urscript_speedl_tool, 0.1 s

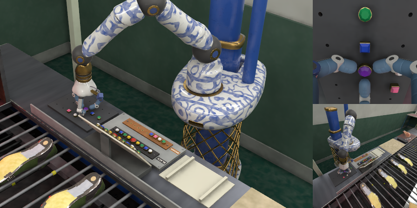R -257 1064 1470, -3 100 4, -95 -1 -30, 28, tips 0 -22 132, 19 11 132, -19 11 133. Base. Camera 1068, 1 57 82, 100 -2 0

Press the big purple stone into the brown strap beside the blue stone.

speedl(in_tool([0.000, 0.000, 0.000, 0.00, 0.00, 0.00]), a=5)
rq_move(221)
set_thumb([0.000, 0.030, 0.000])
set_index([-0.020, -0.011, 0.000])
set_middle([0.021, -0.010, 0.000])
set_base([0.000, 0.000, 0.00])
